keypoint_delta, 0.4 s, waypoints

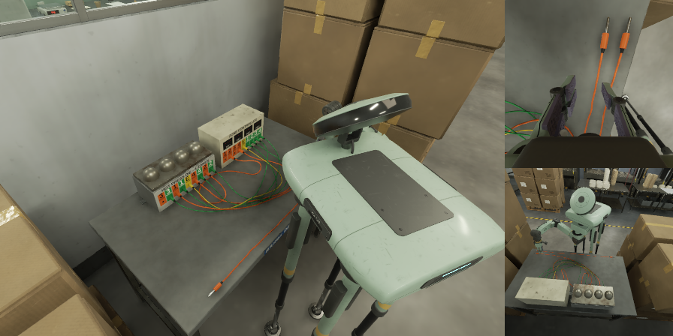R 395 854 1116, 4 100 7, 84 0 -54, 44. Base. Camera 952, 2 67 75, 100 -3 0

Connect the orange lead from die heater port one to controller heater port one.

R557526530511500505501498492 B500500500
